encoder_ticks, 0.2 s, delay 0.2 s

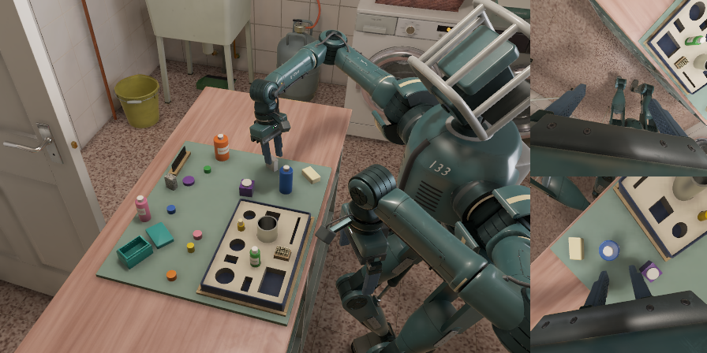R joints 117 70 -116 110 -71 86 -87, 394 -314 133, -10 16 -98, 83 55 1, 36. L joints 126 52 -96 115 -61 101 -116, 362 206 278, 0 0 -100, 0 -100 0, 110. Torso joints 387. Base. Camera 663 706 1024, -17 -71 -68, -97 24 -1
3378,2843,732,3296,1241,3023,1060,36,3477,2642,953,3352,1356,3194,729,110,387,0,0,2048

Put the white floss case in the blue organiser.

3340,2963,725,3227,1211,3041,970,36,3477,2642,953,3352,1356,3194,729,110,388,0,0,2048
